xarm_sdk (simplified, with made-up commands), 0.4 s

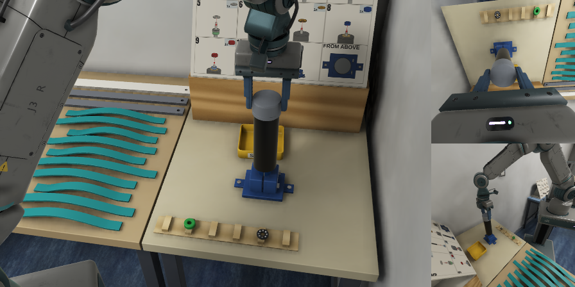R 391 -476 243, 0 -1 -100, 40 91 -1, 55. Base. Camera -243 -248 762, 72 -14 -68, -24 -97 -5
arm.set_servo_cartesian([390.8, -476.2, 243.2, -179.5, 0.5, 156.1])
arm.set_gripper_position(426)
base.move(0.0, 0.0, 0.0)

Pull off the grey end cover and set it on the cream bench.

arm.set_servo_cartesian([390.7, -476.3, 273.4, -179.6, 0.5, 156.1])
arm.set_gripper_position(349)
